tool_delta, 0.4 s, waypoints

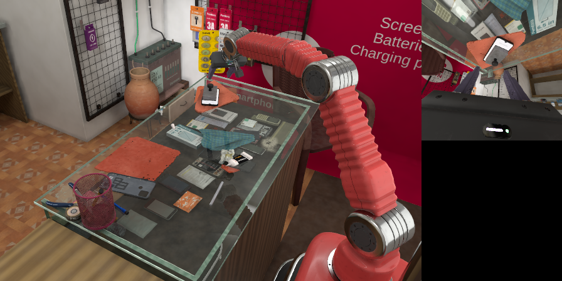R 59 626 1358, -18 75 64, -97 -1 -26, 70. Camera 772, 2 58 82, 100 -4 0

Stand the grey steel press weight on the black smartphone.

done
